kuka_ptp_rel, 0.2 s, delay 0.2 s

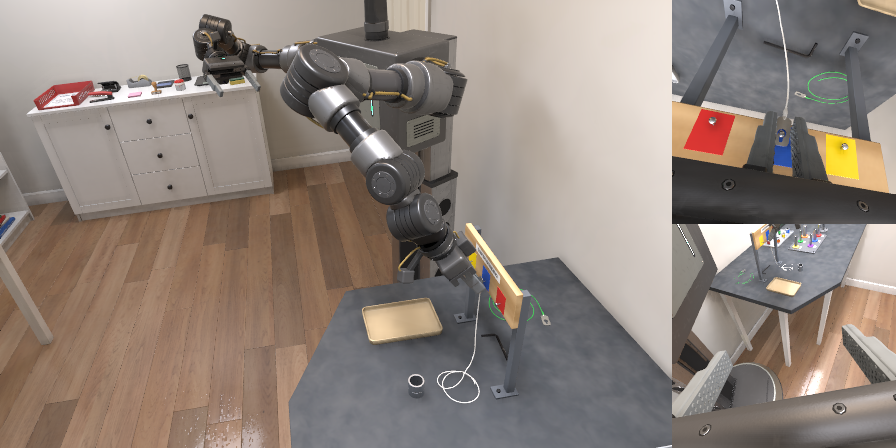R joints 63 74 -26 129 -60 48 -105, 364 -250 1231, -3 88 -48, 99 11 13, 110. L joints 110 2 121 114 24 28 -58, 285 583 1001, -52 25 -81, -44 -90 0, 15. Torso joints 770. Camera 858 1046 1606, -43 -73 -54, -83 56 -9

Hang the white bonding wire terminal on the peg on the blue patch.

L: PTP_REL {A1 -0.21, A2 0.14, A3 0.03, A4 0.01, A5 0.02, A6 -0.26, A7 0.00}
L: GRIP(9.8)
